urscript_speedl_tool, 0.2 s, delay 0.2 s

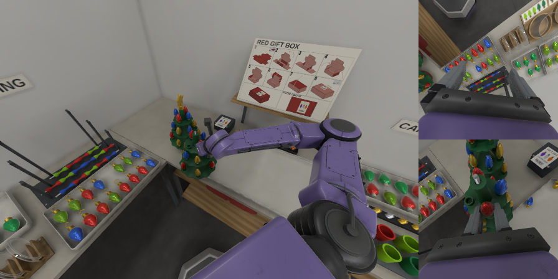R -34 472 415, -34 72 61, 87 0 48, 28. L -553 286 108, 1 100 0, -96 1 -27, 94. Base. Head -28 46. Camera 711, 0 72 70, 100 0 0

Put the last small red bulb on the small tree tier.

speedl(in_tool([0.004, 0.015, 0.004, 0.18, 0.00, -0.19]), a=5) # right
rq_move(147) # right
speedl(in_tool([0.000, 0.000, 0.000, 0.00, 0.00, 0.00]), a=5) # left
rq_move(0) # left
set_base([0.000, 0.000, 0.00])
set_head([0.00, 0.00])
